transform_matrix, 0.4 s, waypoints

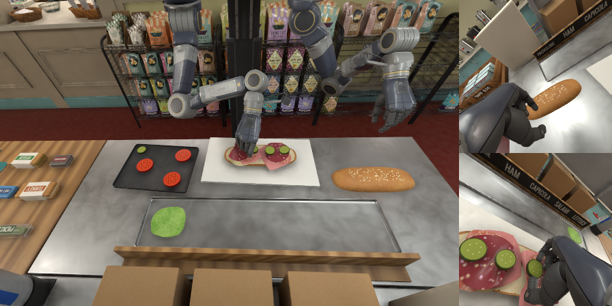R 418 32 49, 0 0 -100, 97 -24 0, 19, tips 17 23 106, 17 69 107, 6 44 73, -10 41 65, -21 39 59. L 403 426 156, 0 -1 -100, -100 -9 0, 18, tips 15 -24 124, 15 -69 125, 6 -43 74, -10 -40 66, -21 -39 60. Base. Camera 941 6 617, -67 -7 -74, -5 100 -5
right matrix: 0.239 0.971 -0.003 0.418 0.971 -0.239 0.001 0.032 0.000 -0.003 -1.000 0.049; gripper: 0.019; thumb: 0.017 0.023 0.106; index: 0.017 0.069 0.107; middle: 0.006 0.044 0.073; ring: -0.010 0.041 0.065; little: -0.021 0.039 0.059
left matrix: 0.087 -0.996 -0.001 0.403 -0.996 -0.087 -0.006 0.426 0.006 0.002 -1.000 0.156; gripper: 0.018; thumb: 0.015 -0.024 0.124; index: 0.015 -0.069 0.125; middle: 0.006 -0.043 0.074; ring: -0.010 -0.040 0.066; little: -0.021 -0.039 0.060
base: 0.000 0.000 0.000

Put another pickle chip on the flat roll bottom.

right gripper: 0.028; thumb: 0.016 0.016 0.107; index: 0.016 0.077 0.108; middle: 0.006 0.044 0.074; ring: -0.010 0.040 0.066; little: -0.021 0.039 0.060
left gripper: 0.017; index: 0.015 -0.070 0.125; ring: -0.010 -0.040 0.065
